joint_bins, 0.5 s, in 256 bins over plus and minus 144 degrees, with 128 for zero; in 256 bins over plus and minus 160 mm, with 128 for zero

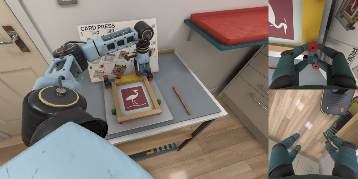R joints 142 91 -132 133 97 -98 -54, 336 -324 153, 0 0 -100, -13 99 0, 70, tips 19 -43 131, 19 43 131, -19 43 131, -19 -43 131. L joints 57 66 -51 92 -103 98 88, 485 400 82, 0 0 -100, 38 92 0, 19, tips 19 17 131, 19 -18 131, -19 -6 127, -19 4 126. Torso joints 638. Base. Head 46 50. Camera 106 57 534, 44 47 -77, 72 -69 0

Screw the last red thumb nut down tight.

128 128 128 128 128 128 128 160 128 128 128 128 128 128 128 128 128 128 128 128 127 131 127 133 130 126 77 9 128 128 128 128 128 128 128 128 128 128 128 128 128 128 128 128 128 128
